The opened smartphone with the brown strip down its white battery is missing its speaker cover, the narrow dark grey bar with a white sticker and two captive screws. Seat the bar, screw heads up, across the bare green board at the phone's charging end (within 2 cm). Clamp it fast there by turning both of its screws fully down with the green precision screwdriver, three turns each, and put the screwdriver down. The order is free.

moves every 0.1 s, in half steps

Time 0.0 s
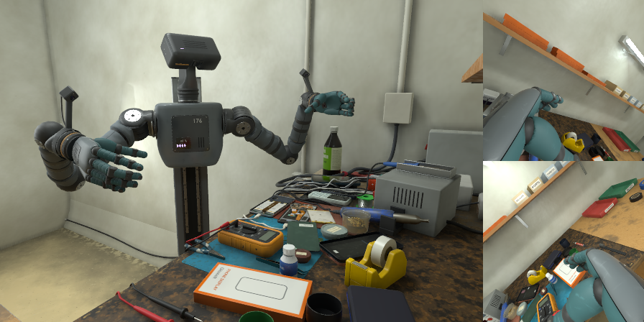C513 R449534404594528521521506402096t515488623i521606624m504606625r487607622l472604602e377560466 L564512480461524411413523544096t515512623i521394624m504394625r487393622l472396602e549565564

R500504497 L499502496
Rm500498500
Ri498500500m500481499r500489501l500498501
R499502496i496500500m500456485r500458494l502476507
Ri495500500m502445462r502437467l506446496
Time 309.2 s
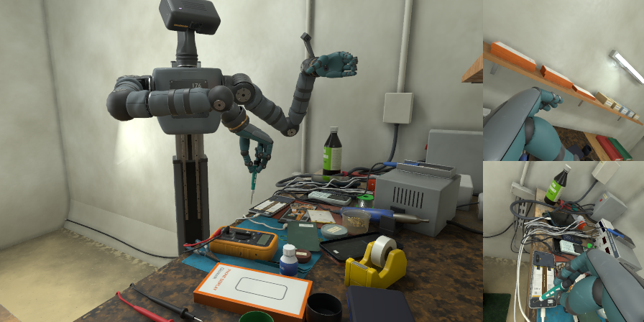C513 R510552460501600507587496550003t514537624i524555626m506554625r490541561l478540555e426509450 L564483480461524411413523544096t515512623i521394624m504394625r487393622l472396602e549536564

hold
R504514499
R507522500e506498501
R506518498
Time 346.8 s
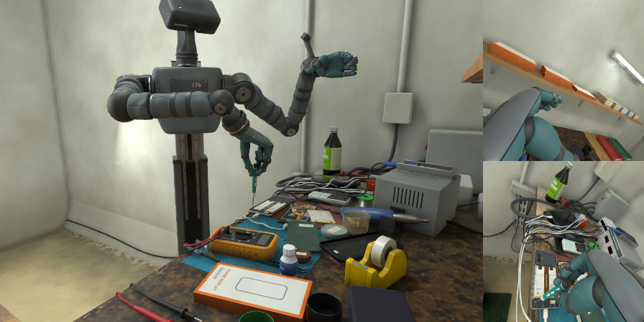C513 R510554462500600507587497549003t514537624i524555626m506553625r490541560l478540555e426510450 L564483480461524411413523544096t515512623i521394624m504394625r487393622l472396602e549536564

R499510498
R498508497
R499506496
hold
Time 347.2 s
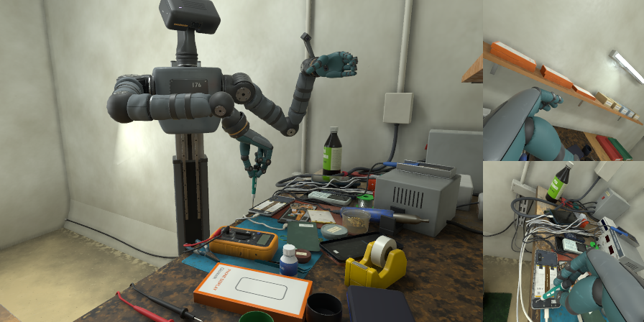C513 R510556462500600507587497549002t514537624i524555626m506553625r490541560l478540555e426510450 L564483480461524411413523544096t515512623i521394624m504394625r487393622l472396602e549536564

hold
hold
R499498496
R499494496
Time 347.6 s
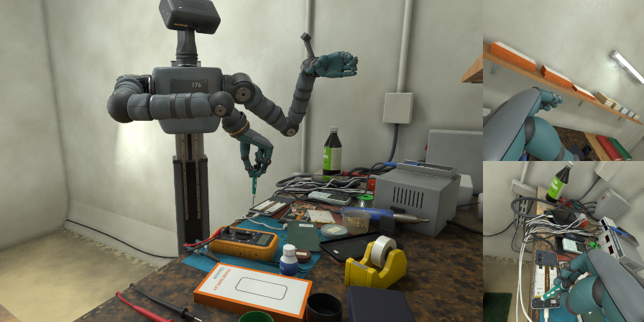C513 R510555462500600507587497549002t514537624i524555626m506553625r490541560l478540555e426510450 L564483480461524411413523544096t515512623i521394624m504394625r487393622l472396602e549536564

R500492497
R499494498
hold
R499500496
hold
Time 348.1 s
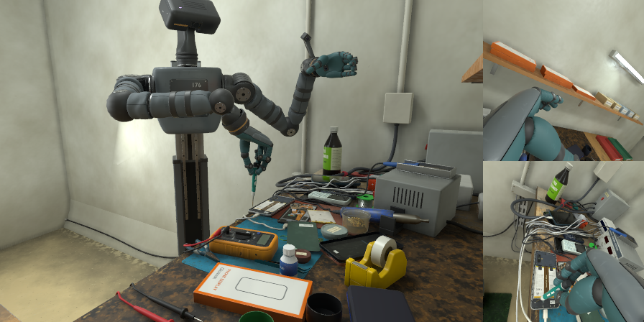C513 R510554462500600507587497549002t514537624i524555626m506553625r490541560l478540555e426509450 L564483480461524411413523544096t515512623i521394624m504394625r487393622l472396602e549536564

hold
R499506496
R499508496
hold
hold
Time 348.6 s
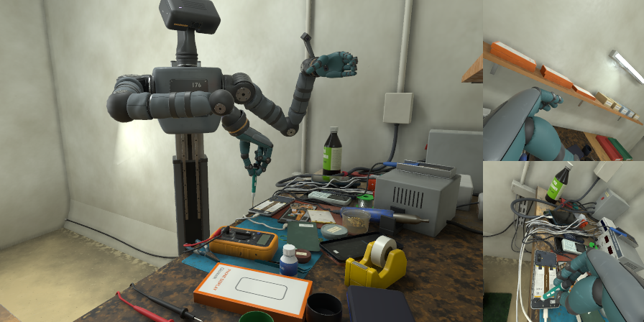C513 R510554462500600507587497549002t514537624i524555626m506553625r490541560l478540555e426510450 L564483480461524411413523544096t515512623i521394624m504394625r487393622l472396602e549536564

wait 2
R499504498
R499506498
R499508496
R499508496
